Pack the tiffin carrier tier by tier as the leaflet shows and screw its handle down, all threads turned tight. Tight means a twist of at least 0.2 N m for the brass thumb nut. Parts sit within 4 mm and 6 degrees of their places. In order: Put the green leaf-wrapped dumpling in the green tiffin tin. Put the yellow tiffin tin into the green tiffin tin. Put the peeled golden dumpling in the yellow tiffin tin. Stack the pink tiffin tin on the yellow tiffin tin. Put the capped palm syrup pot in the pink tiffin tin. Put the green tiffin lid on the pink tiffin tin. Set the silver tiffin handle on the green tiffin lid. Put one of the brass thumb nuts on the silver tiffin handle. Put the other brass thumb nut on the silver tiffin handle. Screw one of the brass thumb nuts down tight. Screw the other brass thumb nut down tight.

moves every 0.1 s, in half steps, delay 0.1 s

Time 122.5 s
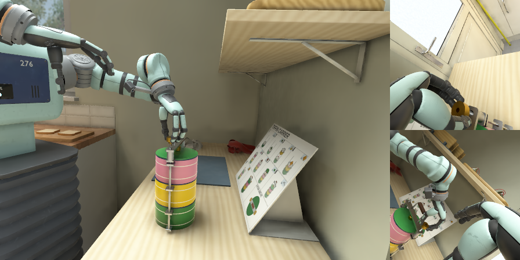C511 R444498362538591519581458540081t513490603i520589604m505590605e377495282 L485531386500600500428500569020t512479605i520447605m505445605e463506474

Lt501495499i500502500m500503499
L498500501
hold
hold
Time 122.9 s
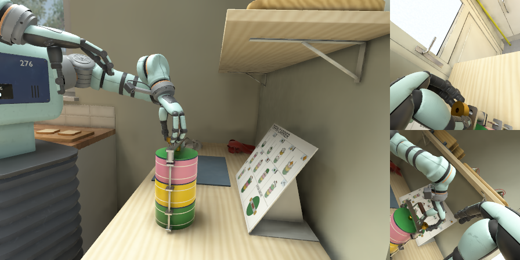C511 R444498362538591519581458540081t513490603i520589604m505590605e377495282 L485532386500600500428500569020t512479604i521447606m505446605e463506474

L499500503t500497499
Lt500497500i499501500m500502500
L497500503
L494498502t500496499
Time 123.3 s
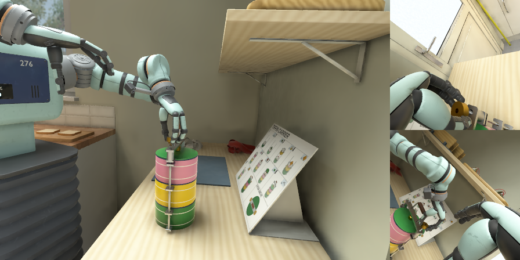C511 R444498362538591519581458540081t513490603i520589604m505590605e377495282 L486532386500600500428500569020t512479604i521447606m505446605e463506475

L494498500t500496499
L493498498t500497499
L496498495
hold
